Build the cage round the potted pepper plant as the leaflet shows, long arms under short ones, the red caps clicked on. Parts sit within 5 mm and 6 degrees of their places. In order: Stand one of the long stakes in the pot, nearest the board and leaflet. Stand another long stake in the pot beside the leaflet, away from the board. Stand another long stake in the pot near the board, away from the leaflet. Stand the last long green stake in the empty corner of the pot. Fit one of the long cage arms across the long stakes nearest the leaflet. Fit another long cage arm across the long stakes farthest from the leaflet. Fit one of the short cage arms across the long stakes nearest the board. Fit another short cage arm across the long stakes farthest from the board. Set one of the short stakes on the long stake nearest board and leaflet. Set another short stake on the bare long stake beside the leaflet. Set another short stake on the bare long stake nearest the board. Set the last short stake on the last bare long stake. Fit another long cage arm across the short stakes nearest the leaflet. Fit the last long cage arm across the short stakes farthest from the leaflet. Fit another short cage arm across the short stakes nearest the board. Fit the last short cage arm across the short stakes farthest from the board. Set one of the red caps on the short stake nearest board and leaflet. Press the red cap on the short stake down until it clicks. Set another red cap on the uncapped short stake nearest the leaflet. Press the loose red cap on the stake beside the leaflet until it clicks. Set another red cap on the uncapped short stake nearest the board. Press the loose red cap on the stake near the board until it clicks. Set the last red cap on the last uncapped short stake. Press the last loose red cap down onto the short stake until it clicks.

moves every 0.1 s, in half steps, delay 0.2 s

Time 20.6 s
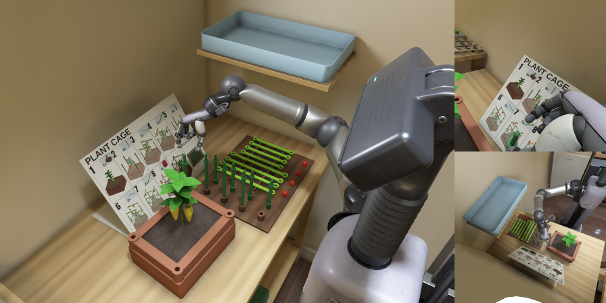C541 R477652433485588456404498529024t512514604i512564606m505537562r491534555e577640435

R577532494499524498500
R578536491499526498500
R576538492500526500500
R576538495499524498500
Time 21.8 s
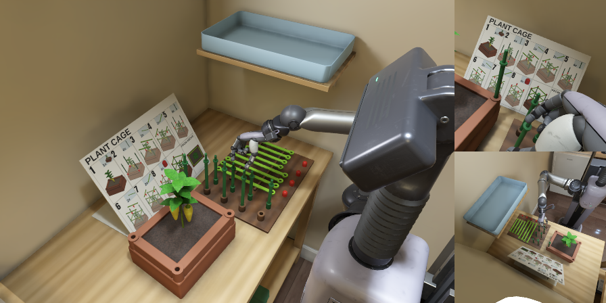C541 R512669435469588464424500565024t512514604i512564606m505537562r491534555e617631421

hold
R499500498
hold
hold
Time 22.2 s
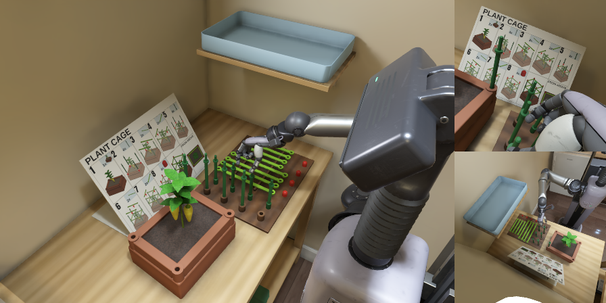C541 R515673436468588465426500567024t512514604i512564606m505537562r491534555e620630419

hold
hold
R497500500
hold
R497500500
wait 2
R499530498t500506500i500494500
R499562498
R499580498i500494500
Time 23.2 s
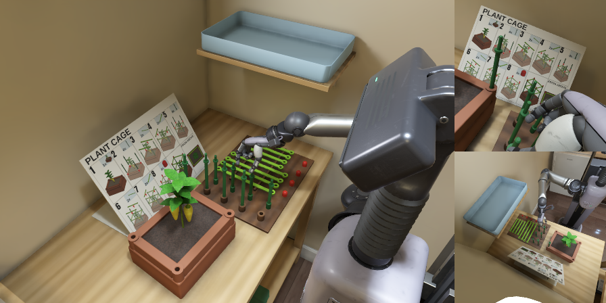C541 R515673436468588465426500567024t512514604i512564606m505537562r491534555e619630419

R499574498t500505500i500493500
R499552498t500504500i500494500
R499534498t500504500i500493500
R499516498t500504500i501493500
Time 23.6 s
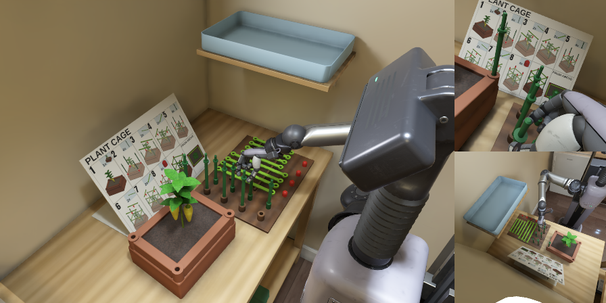C541 R515685436468588465426500567013t512521604i512557606m505537562r491534555e618631420

Rt500504500i501493500
Rt500504500i501493500
Rt500505500i501493499
Rt500505500i501494499
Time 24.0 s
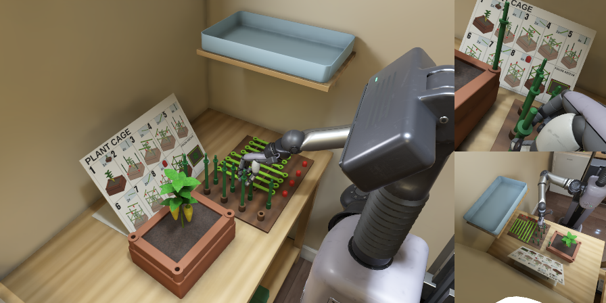C541 R515688436468588465426500567004t512526605i513548606m505537562r491534555e617632421

Rt501504499i501495498
Rt501508497i502491497m500500498r500501498
Rt501509497i502490496m500500497r500500497
Rt501510497i501490497
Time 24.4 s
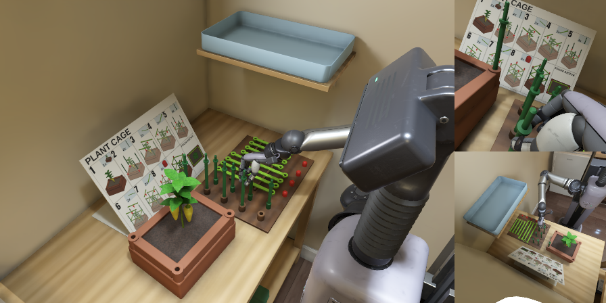C541 R515688436468588465426500567002t513526605i514546606m505537562r491534555e617632421

Rm500500497r500500498
Rr500498499
Ri502490496
hold
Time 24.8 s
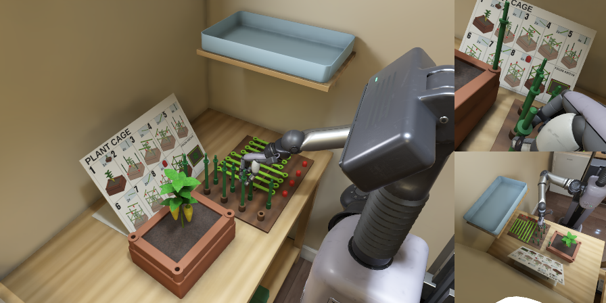C541 R515688436468588465426500567002t512527604i514545606m505537558r491534552e617632421

hold
Rr500499501
hold
hold
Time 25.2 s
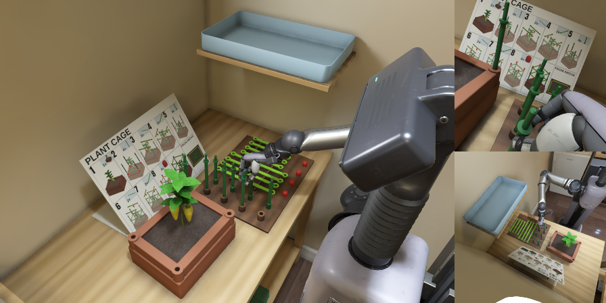C541 R515688436468588465426500567002t512527604i514545606m505537558r491531553e617632421

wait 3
R499478498
R499452498500502500500
R497424497500506500500
R495410494500512500500
R487408487500518500500
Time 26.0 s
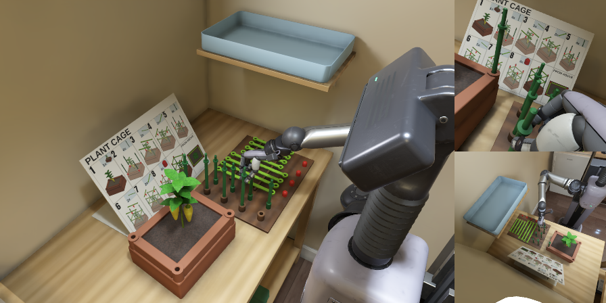C541 R515682436468588466427500568002t512527604i514545606m505537558r491531553e618631420

R479412484500522500500
R465416476500524500500
R452416472500526500500
R437420466500528500500
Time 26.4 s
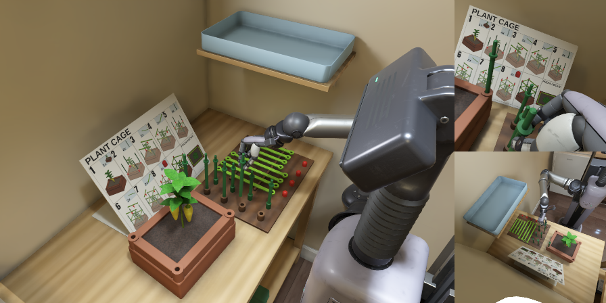C541 R512668434464588469435500576002t512527604i514545606m505537558r491531553e618631420

R424424464500530500500
R407430462500532500500
R393434460500534500500
R380438460500536500500
